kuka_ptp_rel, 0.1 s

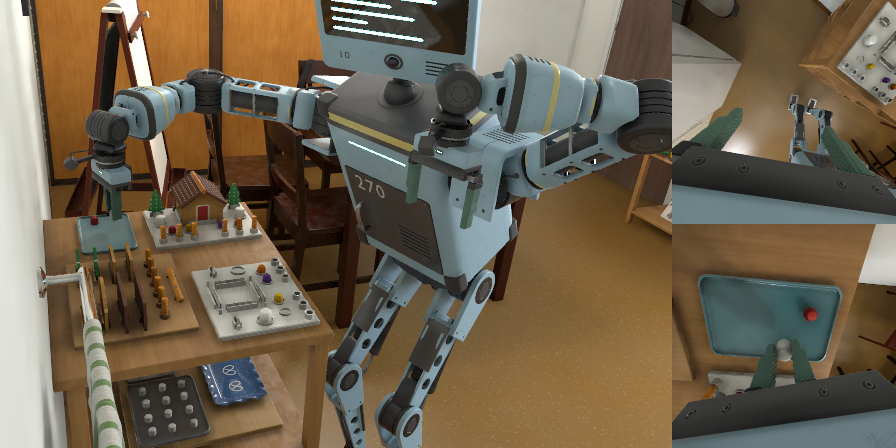R joints 122 59 -103 78 95 -84 20, 556 -451 46, 0 1 -100, -3 -100 -1, 20. L joints 23 126 35 126 -44 89 -132, 316 295 289, 0 0 -100, 0 -100 0, 110. Torso joints 417. Base. Camera 1170 905 740, -64 -64 -43, -73 68 8

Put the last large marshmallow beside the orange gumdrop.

R: PTP_REL {A1 2.00, A2 -0.08, A3 -1.04, A4 3.45, A5 0.73, A6 -0.59, A7 3.46}
R: GRIP(17.3)
L: PTP_REL {A1 -0.16, A2 -0.01, A3 -0.07, A4 0.05, A5 -0.10, A6 -0.12, A7 -0.01}
